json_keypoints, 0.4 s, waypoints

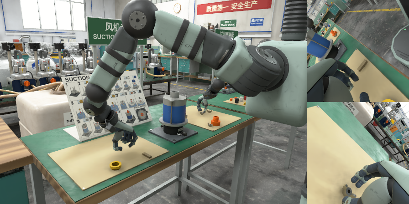R 566 -328 27, 0 0 -100, 97 -26 0, 27, tips 13 19 104, 20 59 105, 5 60 105, -8 34 55. L 414 350 57, 0 0 -100, 4 100 0, 15, tips 14 -20 90, 14 -59 92, 6 -37 63, -8 -34 55. Base. Camera -164 769 416, 70 -67 -26, -69 -73 1
{"right": {"points": [566.0, -327.2, 147.0, 543.1, -321.5, 27.0, 588.8, -333.7, 27.0], "thumb": [13.0, 19.4, 104.3], "index": [19.8, 59.2, 105.2], "middle": [5.4, 59.6, 104.7], "ring": [-8.3, 33.6, 55.2]}, "left": {"points": [413.9, 350.6, 177.3, 415.0, 368.0, 57.2, 413.6, 332.6, 57.3], "thumb": [14.2, -19.8, 90.5], "index": [14.0, -59.0, 91.7], "middle": [5.6, -36.6, 62.5], "ring": [-8.4, -34.2, 55.0]}, "base": [0.0, 0.0, 0.000]}

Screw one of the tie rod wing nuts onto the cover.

{"right": {"points": [567.4, -329.3, 132.8, 549.4, -324.8, 12.7, 586.0, -334.6, 12.9], "thumb": [12.9, 22.8, 103.4], "index": [19.8, 55.6, 105.0], "middle": [5.4, 56.7, 104.5], "ring": [-8.3, 33.6, 55.3]}, "left": {"points": [413.5, 350.7, 177.4, 414.6, 368.2, 57.3, 413.2, 332.6, 57.4], "thumb": [14.3, -19.8, 90.6], "index": [14.0, -59.3, 91.5], "middle": [5.6, -36.6, 62.2], "ring": [-8.4, -34.2, 55.1]}, "base": [0.0, -0.1, 0.000]}
